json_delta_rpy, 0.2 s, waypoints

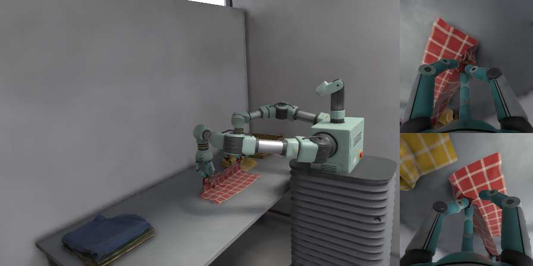R 584 12 905, 0 0 -100, -60 80 0, 18, tips 0 -4 144, 31 18 146, -7 10 145. L 588 352 901, 0 0 -100, 54 84 0, 12, tips 0 5 144, 23 -13 146, -6 -8 144. Base. Camera -368 1459 1492, 64 -73 -24, -76 -64 -8

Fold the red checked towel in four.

{"right": {"position": {"x": -22.1, "y": 3.6, "z": -8.3}, "rotation": {"roll": 0.1, "pitch": 0.5, "yaw": -2.0}, "grip": 0.02, "thumb": {"thumb_x": 0.0, "thumb_y": 6.4, "thumb_z": -3.6}, "index": {"index_x": 0.0, "index_y": 0.1, "index_z": -0.1}, "middle": {"middle_x": 8.5, "middle_y": -11.0, "middle_z": -6.7}}, "left": {"position": {"x": -13.9, "y": 2.9, "z": -11.7}, "rotation": {"roll": -0.1, "pitch": 0.1, "yaw": 3.0}, "grip": 0.00, "thumb": {"thumb_x": 0.0, "thumb_y": -7.6, "thumb_z": -4.3}, "index": {"index_x": 0.3, "index_y": -0.1, "index_z": 0.1}, "middle": {"middle_x": 8.3, "middle_y": 9.2, "middle_z": -5.9}}, "base": {"forward": 0.0, "left": -0.1, "turn_left": 0.0}}
